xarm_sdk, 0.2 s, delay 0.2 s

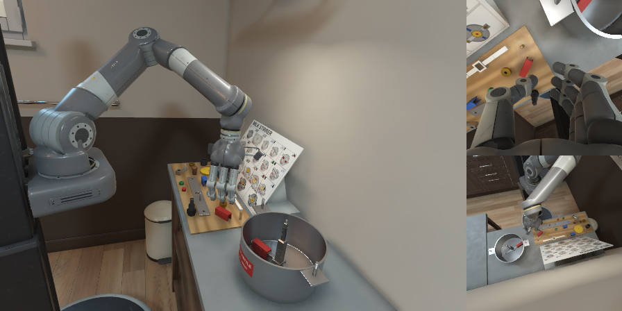R 444 -233 132, -6 -6 -100, -76 -64 9, 25, tips 0 -25 176, 30 23 178, 0 24 179, -30 23 178. Camera 24 -788 525, 58 73 -36, 80 -59 9
arm.set_servo_cartesian([444.1, -233.2, 131.9, 175.0, -0.4, -50.0])
arm.set_gripper_position(140)
arm.move_thumb(0.0, -24.8, 176.3)
arm.move_index(30.3, 23.4, 178.2)
arm.move_middle(0.0, 23.6, 178.6)
arm.move_ring(-30.3, 23.5, 178.2)

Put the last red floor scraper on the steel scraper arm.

arm.set_servo_cartesian([468.2, -187.6, 96.0, 174.8, 0.0, -75.1])
arm.set_gripper_position(139)
arm.move_thumb(0.0, -25.0, 176.3)
arm.move_index(30.3, 23.5, 178.2)
arm.move_middle(0.0, 23.7, 178.5)
arm.move_ring(-30.3, 22.7, 178.1)
